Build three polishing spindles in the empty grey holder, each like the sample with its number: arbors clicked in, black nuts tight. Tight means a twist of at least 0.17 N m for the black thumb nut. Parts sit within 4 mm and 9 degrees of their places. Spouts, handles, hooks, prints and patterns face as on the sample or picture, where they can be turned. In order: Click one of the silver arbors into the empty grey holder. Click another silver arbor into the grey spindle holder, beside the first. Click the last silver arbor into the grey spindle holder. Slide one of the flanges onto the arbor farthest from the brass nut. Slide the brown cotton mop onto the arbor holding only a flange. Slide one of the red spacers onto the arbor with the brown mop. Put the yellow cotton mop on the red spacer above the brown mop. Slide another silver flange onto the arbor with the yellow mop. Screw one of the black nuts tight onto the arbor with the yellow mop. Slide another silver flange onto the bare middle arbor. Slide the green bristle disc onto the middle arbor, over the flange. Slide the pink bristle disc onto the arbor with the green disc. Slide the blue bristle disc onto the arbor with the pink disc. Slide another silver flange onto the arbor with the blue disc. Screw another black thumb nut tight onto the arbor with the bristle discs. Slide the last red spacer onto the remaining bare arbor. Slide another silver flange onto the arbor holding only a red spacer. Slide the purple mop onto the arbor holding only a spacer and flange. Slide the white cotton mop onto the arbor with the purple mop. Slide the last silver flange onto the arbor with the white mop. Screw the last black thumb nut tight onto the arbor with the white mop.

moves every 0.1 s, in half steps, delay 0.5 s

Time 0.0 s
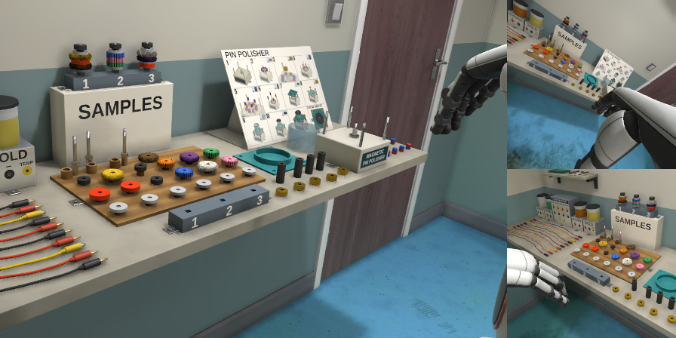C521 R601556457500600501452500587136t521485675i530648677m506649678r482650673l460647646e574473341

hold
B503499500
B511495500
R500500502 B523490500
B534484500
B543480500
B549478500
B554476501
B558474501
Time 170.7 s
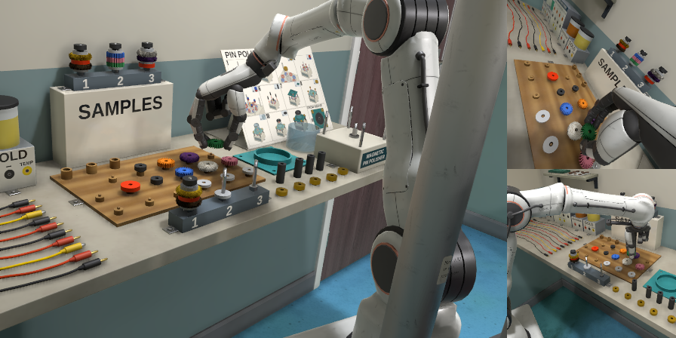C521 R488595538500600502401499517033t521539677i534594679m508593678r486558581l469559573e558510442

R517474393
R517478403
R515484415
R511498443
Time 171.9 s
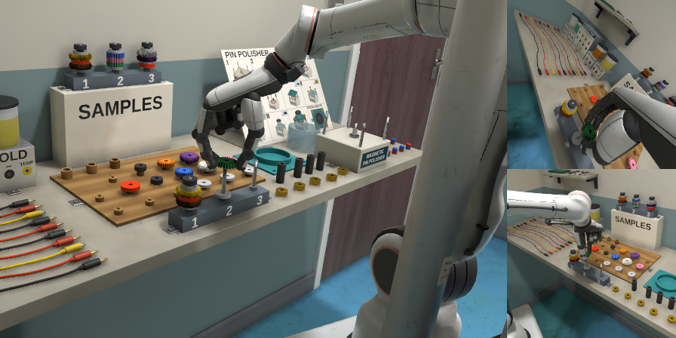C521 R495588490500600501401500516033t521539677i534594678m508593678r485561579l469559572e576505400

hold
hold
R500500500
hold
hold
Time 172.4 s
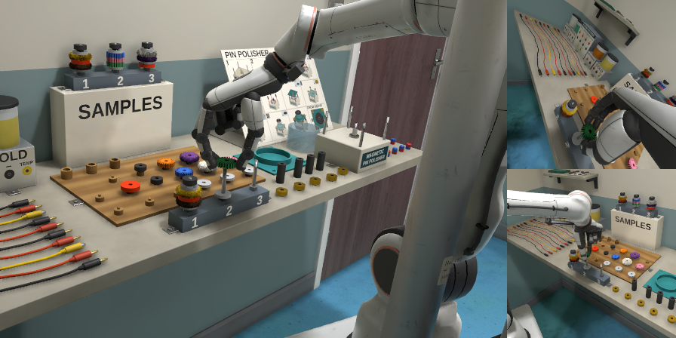C521 R495588490500600500401500516033t520539677i534594678m508593678r485561579l469559572e576505400

R500500500t502521494i498488497m500491497
R500504500t502522493i498487496m500490496
R498508500t502523493i498486496m500489496
R500508500
R500506500
R502506500
R502508500
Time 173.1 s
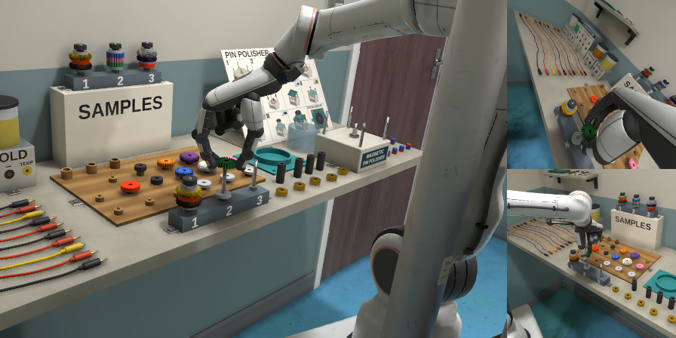C521 R495588490500600500401500516033t521540677i534594678m508593678r485561579l469559572e576505401

R502508500
R502510500
R502510498
R500510498
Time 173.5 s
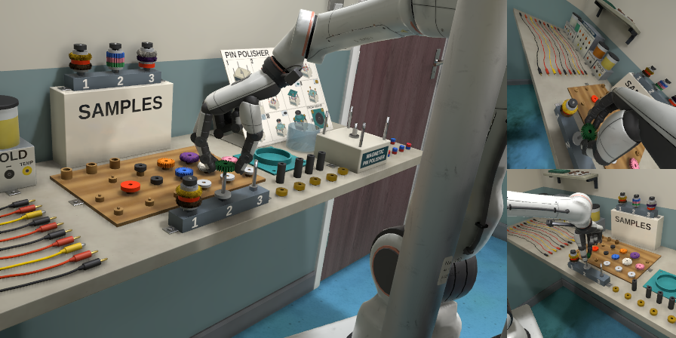C521 R494590490500600500401500516032t521540676i534593678m509593678r485561579l469559572e576505401

R500510500
R502510500
R502510500
R502510500
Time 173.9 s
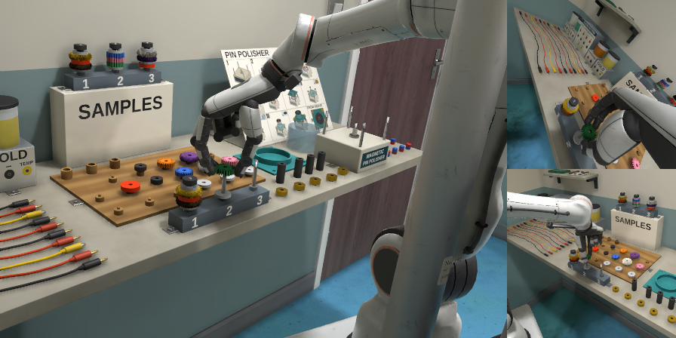C521 R494592490500600500401500516032t521540676i534593678m509593678r485561579l469559572e575505401

R500510500
R500510500
R502510500
R502510500
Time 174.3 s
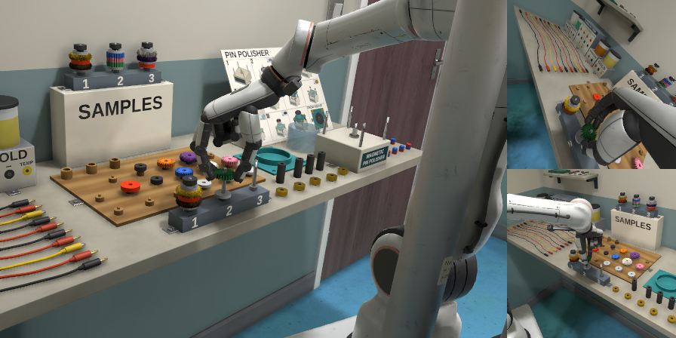C521 R494595490500600500401500516032t521540676i534593678m509593678r485561579l469559572e575505402

R502510500
R500510500
R502510500
R502510498
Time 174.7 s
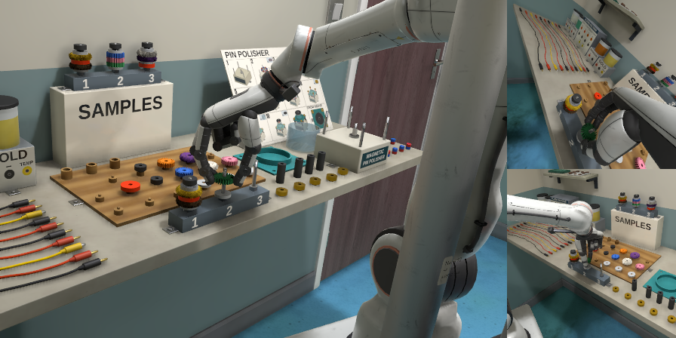C521 R494597490500600500401500516032t521540676i534593678m509593678r485561579l469559572e575505403

R502510498
R500510500
R500510500
R502506500
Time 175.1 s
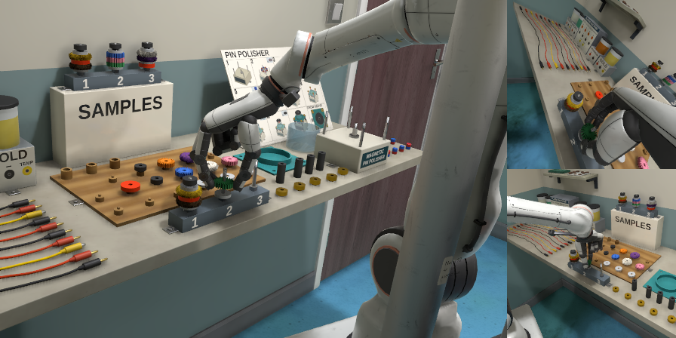C521 R494599490500600500401500516032t521540676i534593678m509593678r485561579l469559572e574505403

R502502500
hold
hold
Rt501512497i499493498m500495498
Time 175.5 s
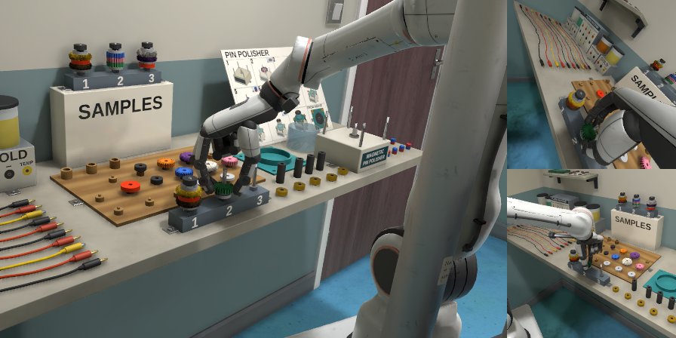C521 R494602490500600500401500516032t521540676i534593678m509593678r485561579l469559572e574505404

Rt501500500i500499500m500499500
R500496500t500499500i500501500m500501500
R502492500t500499500i500502500m500502500
R502486500t500499500i500502500m500503500
R502478500t500498500i500503500m500503500
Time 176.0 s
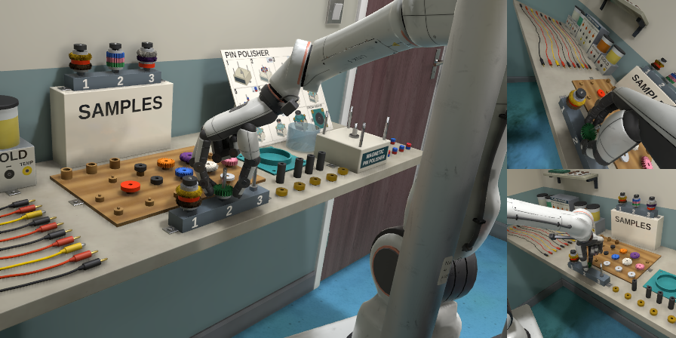C521 R494603490500600500401500516033t521539676i534593678m509593678r485561579l469559572e574505404

R502456504t500496500i500504500m500504500r500498505l501498504
R501438514t500497500l500498505
R500438540r501496506l501498508
R500454566r500498507l501498506
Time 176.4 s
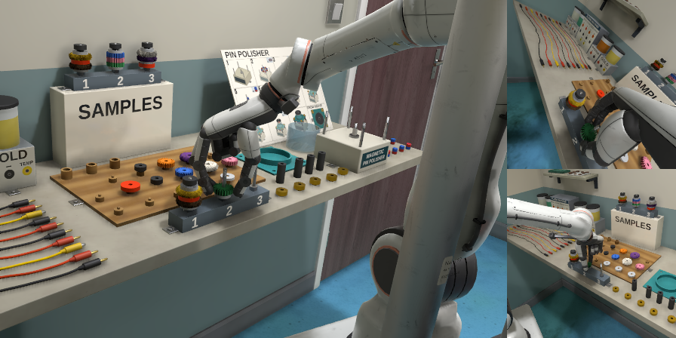C521 R494601490500600500401500516038t521537677i534596678m509595678r485561579l469559572e574505404

R501484584r500499506l500500504
R502508595r500501505l500500502
R501522598r500500503l501500503
R501524598r500500503l501500502
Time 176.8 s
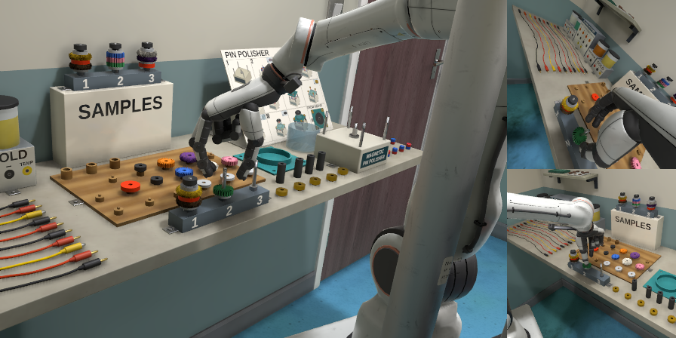C521 R495590494500600501401500516045t521533677i534600678m509599678r486558585l469557578e574505404

R501526598l501500502
R501526598l500499501
R502524597
R502524595
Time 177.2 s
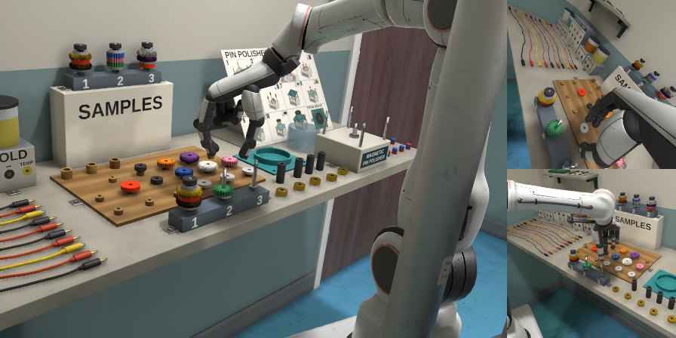C521 R495589514500600500401500516045t521533677i534600678m509599678r486557592l469556583e566505420

R502522587
R502520574l501500500
R502520548
R502520518
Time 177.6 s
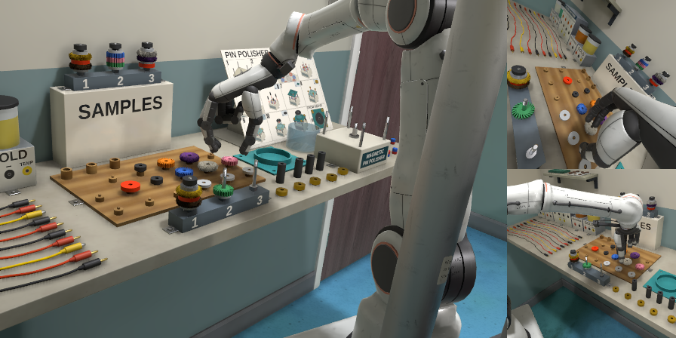C521 R495595536500600499401501516045t521533677i534600678m509599678r486557594l469555585e560509440

R500512502
hold
R500498498
hold
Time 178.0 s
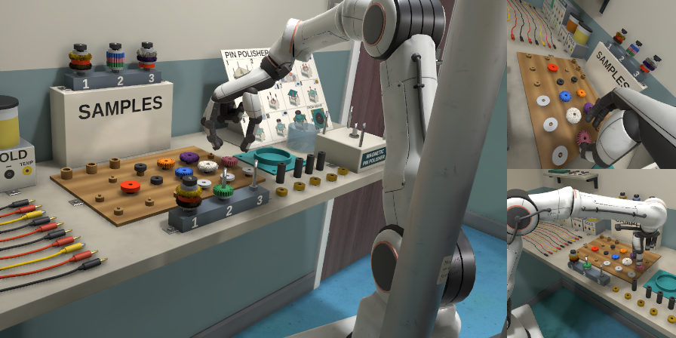C521 R496600552500600499401501516045t521533677i534600678m509599678r486557594l470555585e557516454

hold
hold
hold
hold
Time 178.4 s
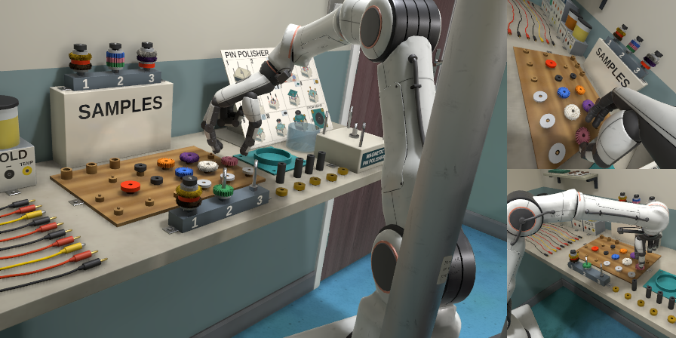C521 R496602552500600500401500516045t521533677i534600678m509599678r486557594l470555585e557516455

hold
R502506498
R502514496
R502524498
R502528498
R500526498
R500518498
R502510498
R502502498
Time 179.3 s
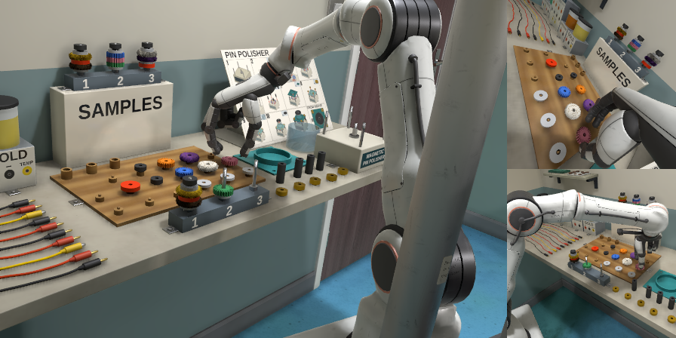C521 R496604552500600500401500516045t521533677i534600678m509599678r486557594l470555585e557516455

hold
hold
Rt501506500i500494500m500495500
hold
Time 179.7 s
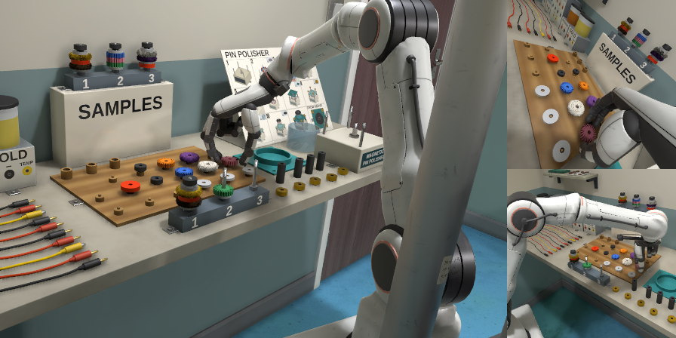C521 R496609552500600500401500516045t521533677i534600678m509599678r486557594l470555585e557517456

Ri500494500m500495500
Rt500499500i500498500m500495500
Rt500504499i499497499m500499499
Rt501511498i499495499m500497499r500501497l500501497
Rt501515496i499494498m500497498r500500496l501500496
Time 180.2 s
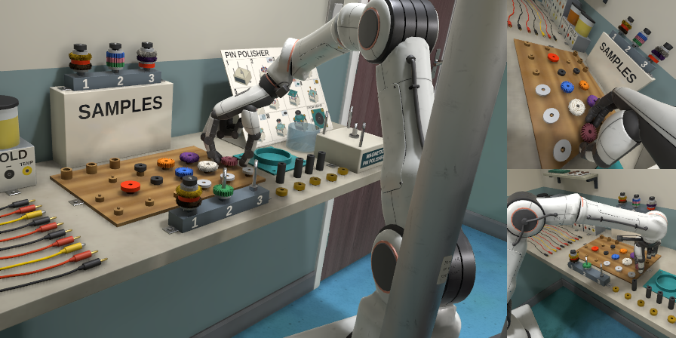C521 R496609552500600500401500516039t521536677i534597678m509597678r486557594l470555585e557517456

Rt501513497m500495498r500500496l501501496
R500492498t501513497i499491498m500494498r500500496l501501496
R500480498r500500496l501501496
R501462486r500501496
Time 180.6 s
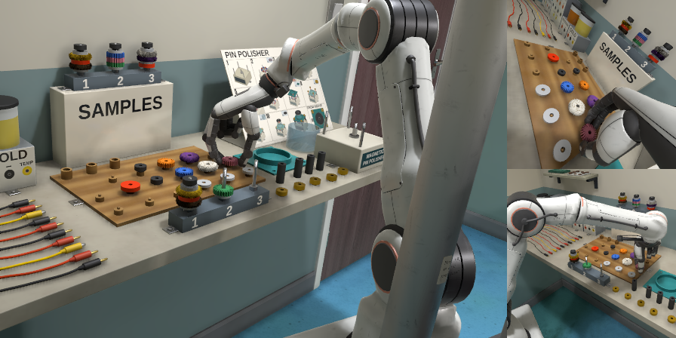C521 R496609552500600500401500516036t521537677i534594678m509594678r486557594l470555585e557517456

R501446466t500514497m500494498r500501496l500501497
R501444438r499501496l500501497
R502456412t501515497m500493498r499501496l500501497
R501468398r499501497l500501497
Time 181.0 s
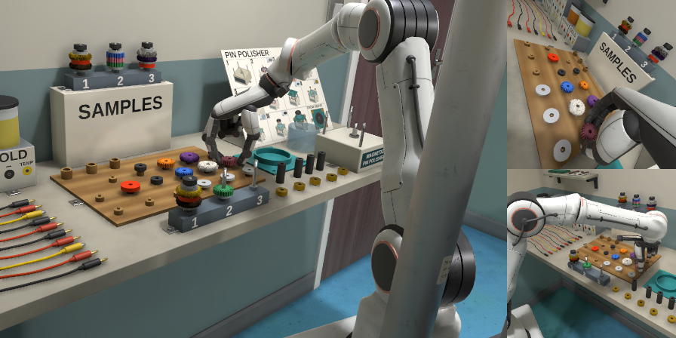C521 R496608552500600500401500516033t522539676i534594678m509594678r486557588l470557579e557517456

R501472396
R499472394t501515496r500502498l500501499
R501472394
R501470396
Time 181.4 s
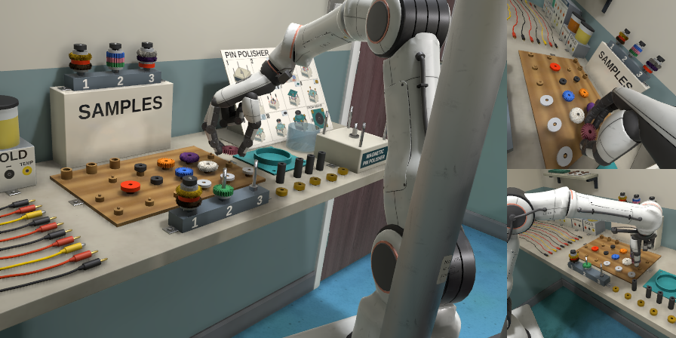C521 R496598542500600501401500516033t521539676i534593678m509594677r486558583l470558575e560510443

R501472396
R501472398
R500474406
R500488428
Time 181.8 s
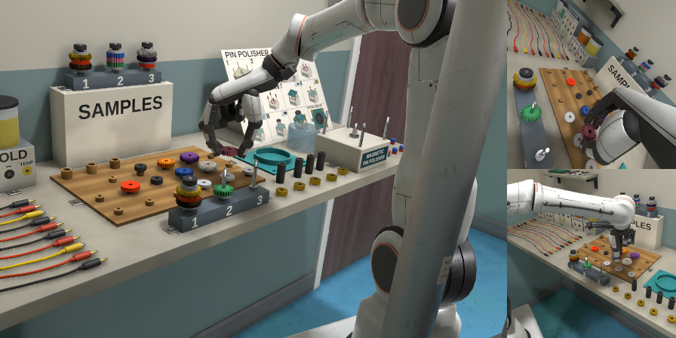C521 R495592520500600502401500517033t521539677i534593678m509594678r486560580l469559573e566505422

R501508462
R501516488
hold
hold
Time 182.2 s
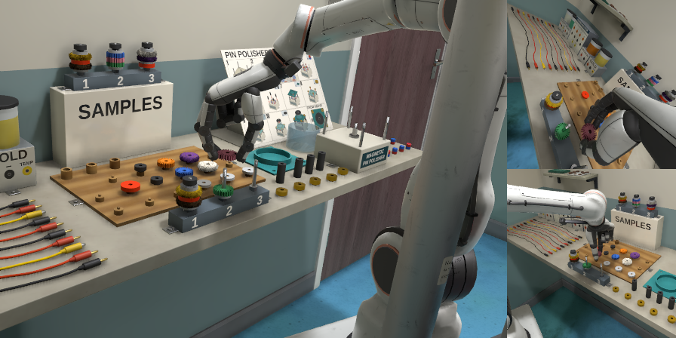C521 R495586498500600502401500517033t521539676i534593678m509594678r486560580l469559573e574505403

hold
hold
hold
hold
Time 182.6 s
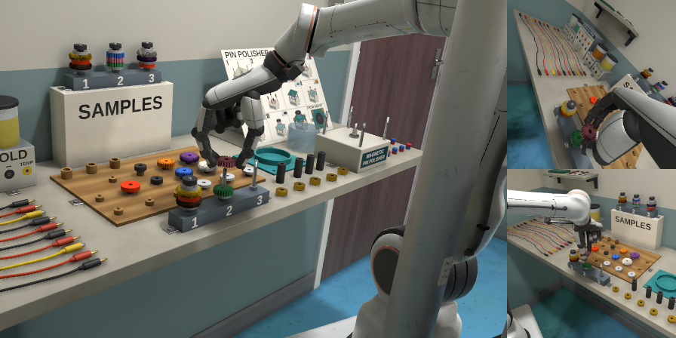C521 R495588490500600501401500516033t521539676i534593678m509594678r486560580l469559573e576505400

R502500502
hold
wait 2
R500502498t501520495i498489497m500491497r499501499
R500506498t502522494i498488496m500490496
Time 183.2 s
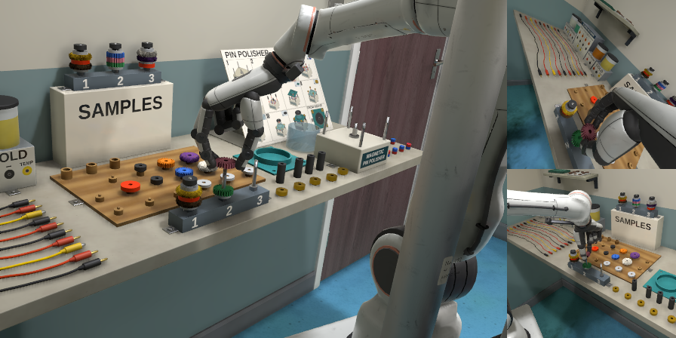C521 R495588490500600500401500516033t521539676i534593678m509594678r486560580l469559573e576505400

R500506500t502523494i498487497
R500506500m500489497
R500506500
R502506500
R502506500
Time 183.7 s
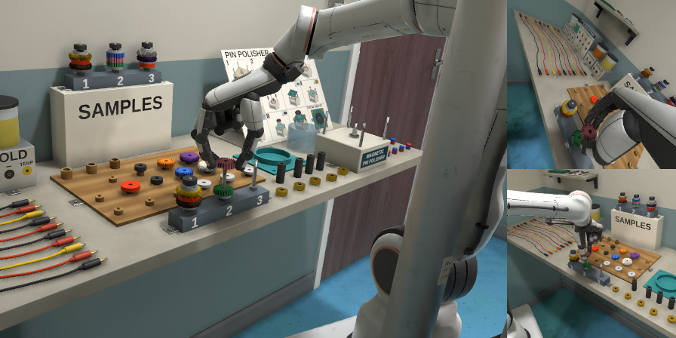C521 R495588490500600500401500516033t521539676i534593678m509593678r485561579l469559572e576505400

R502508500
R502510500
R502512500
R500510498
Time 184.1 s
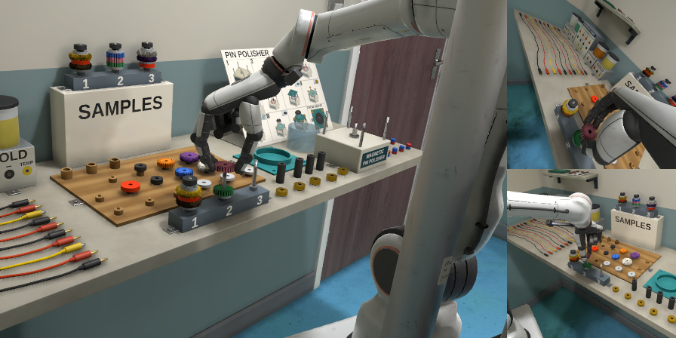C521 R494590490500600500401500516032t522539677i534593679m509593678r485561579l469559572e576505401

R500510498
R502508500
R502510500
R500512500
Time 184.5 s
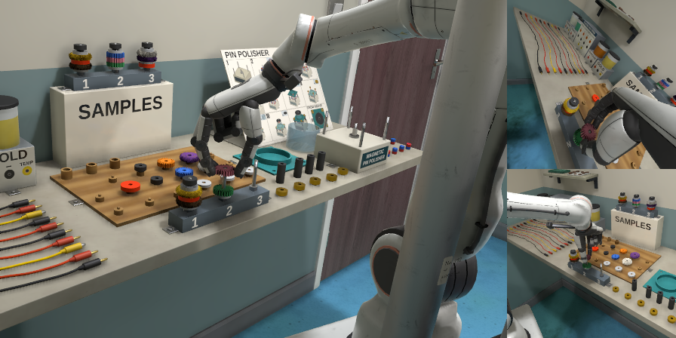C521 R494592490500600500401500516032t522539677i534593679m509593678r485561579l469559572e575505401

R500510500
R502510500
R502510500
R502510500
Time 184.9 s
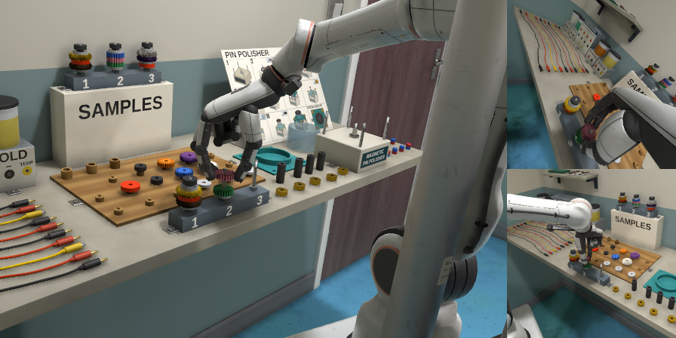C521 R494594490500600500401500516032t522539677i534593679m509593678r485561579l469559572e575505402

R502510500
R502510500
R500508500
R500506498
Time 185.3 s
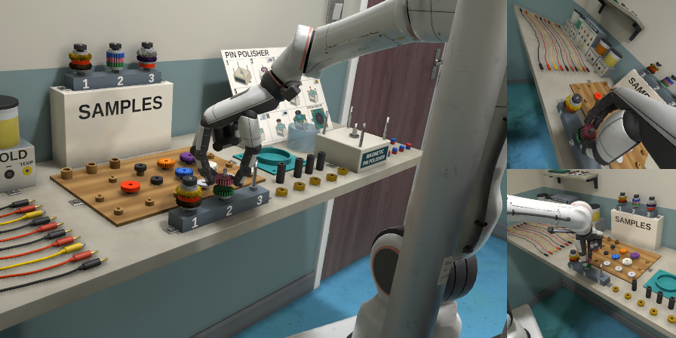C521 R494597490500600500401500516032t522539677i534593679m509593678r485561579l469559572e575505402

hold
hold
hold
R502498500t501513497i499493498m500494498
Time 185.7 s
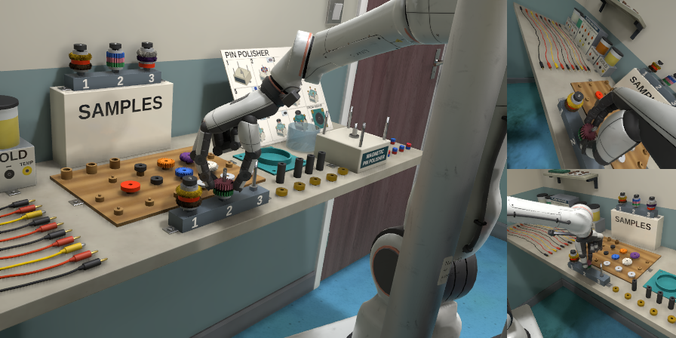C521 R494599490500600500401500516032t522539677i534593679m509593678r485561579l469559572e574505403

Rt500501500i500499500m500499500
R502496500t500499500i500501500m500501500
R500494500t500499500i500502500m500502500
R500486500t500499500i500502500m500502500
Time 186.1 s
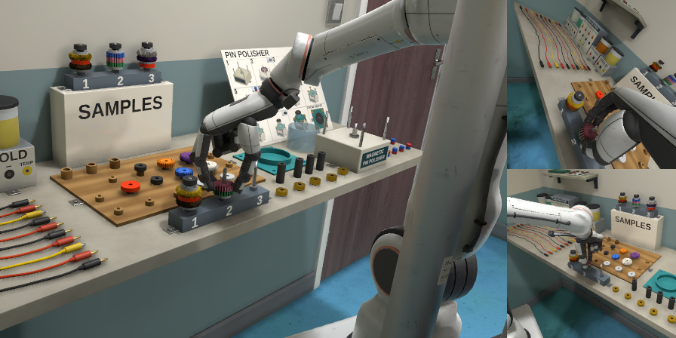C521 R494600490500600500401500516032t522539677i534593679m509593678r485561579l469559572e575505403

R498478504t500498500i500502500m500503500
R484472527500494500500t500495500i499505500m500505500r500498503l500499502
R465476553500488500500i499504499m500504499r500497509l501497507
R449492578498484500500r500499507l501498505
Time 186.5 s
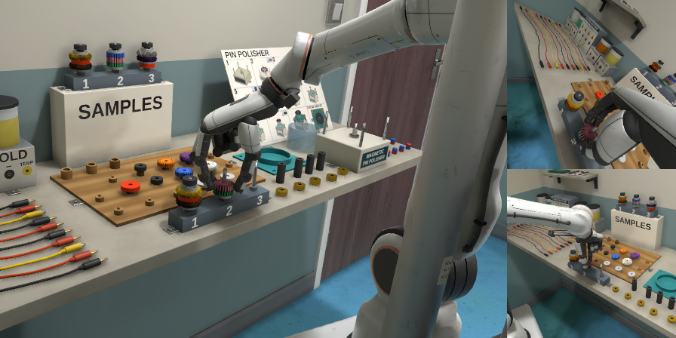C521 R494599490500600500401500516037t521537677i534595679m509595679r485561579l469559572e575505403

R442510587500482500500t501502499r500499504l501498507
R442518591500482502500t500502499r500500503l501499506
R442516587500482502500t500502500m500499500l501498504
R445516583502484502500r500500503l501500502
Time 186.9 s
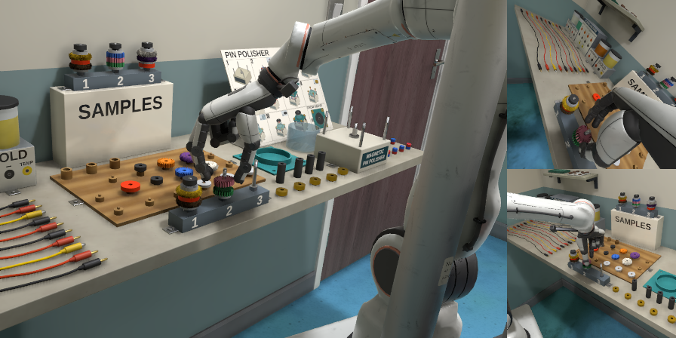C521 R491594496500600501401500512048t521530677i533599679m509600678r485558583l469558575e571504409

R451516574502486502500r500500503l501500501
R470518548502490502500r500500503
R488520521r500500503l500500501
R498510504
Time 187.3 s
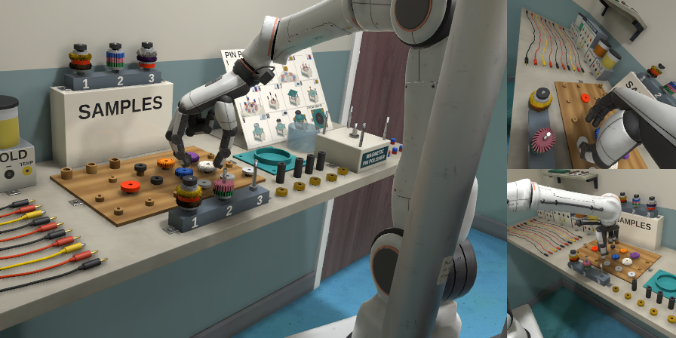C521 R478597515501600499400501498046t521533676i533600678m509600678r486558589l470555583e558508434

R500502500
R502498500502500502500
hold
R502498498
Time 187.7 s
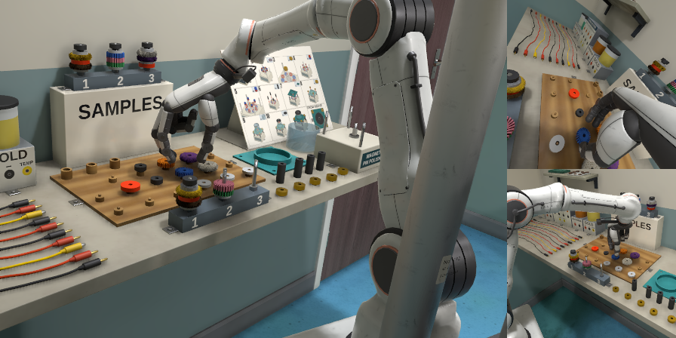C521 R471601527501600499400501490045t521534677i533600678m509599678r486558593l470555584e550514447

hold
R502506498
R502514498
R502524498
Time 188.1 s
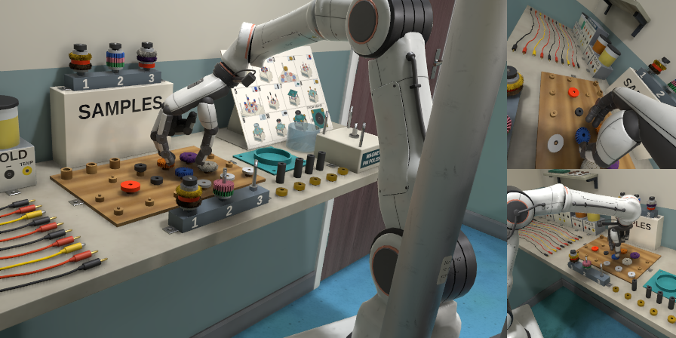C521 R471602527500600500400500490045t521534677i533600678m509599678r486558594l469555585e551514447

R502528498
R502526498
R502518498
R502508498
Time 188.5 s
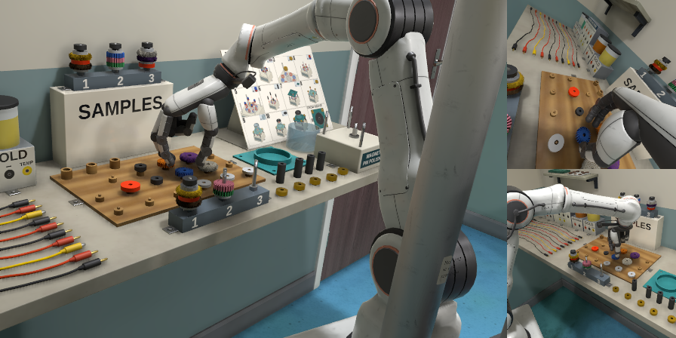C521 R471603527500600500400500490045t521534677i533600678m509599678r486558594l469555585e550514447

R502502500
hold
hold
hold
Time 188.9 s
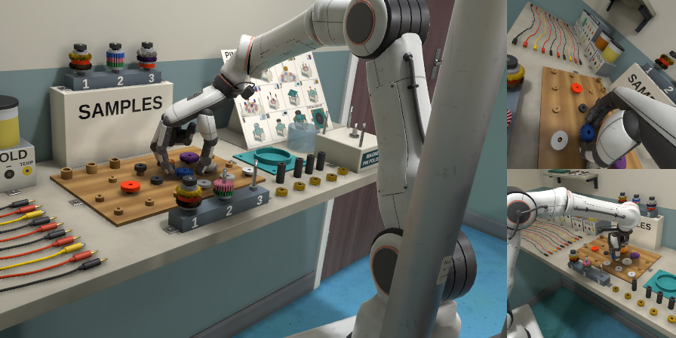C521 R471609527500600500400500490045t521534677i533600678m509599678r486558594l469555585e550514448

hold
R502496498
R502496496
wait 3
R502500500t500505500i500496500m500496500
hold
